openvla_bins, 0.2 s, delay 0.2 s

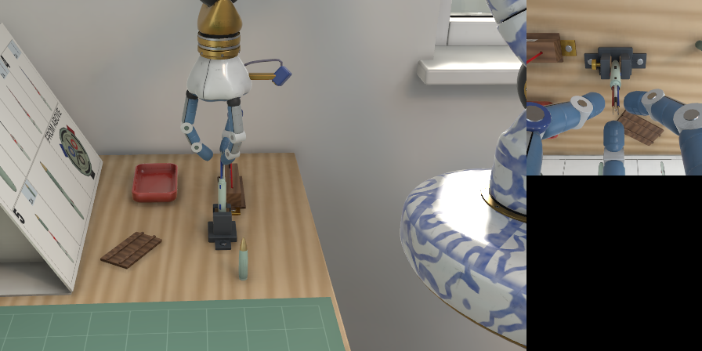R -64 -37 1169, -2 90 44, -43 39 -82, 19, tips 0 -17 146, 16 9 147, -15 9 147. Camera 616, 2 -90 -43

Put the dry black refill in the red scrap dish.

128 129 129 128 128 128 34 128 128 128 128 128 128 128 128 128
